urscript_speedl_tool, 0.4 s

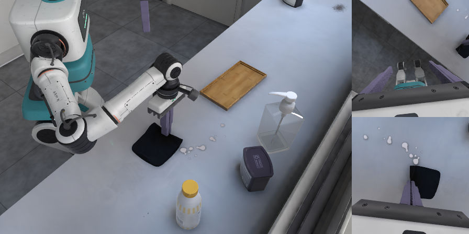R -33 781 626, -4 100 -6, -59 -8 -80, 3. L -111 574 979, 0 100 0, 12 0 -99, 128. Camera 816, 0 75 66, 100 0 0

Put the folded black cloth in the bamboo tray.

speedl(in_tool([0.031, -0.139, -0.049, 0.01, -0.03, 0.27]), a=5) # right
rq_move(255) # right
speedl(in_tool([0.000, 0.000, 0.000, 0.00, 0.00, 0.00]), a=5) # left
rq_move(0) # left
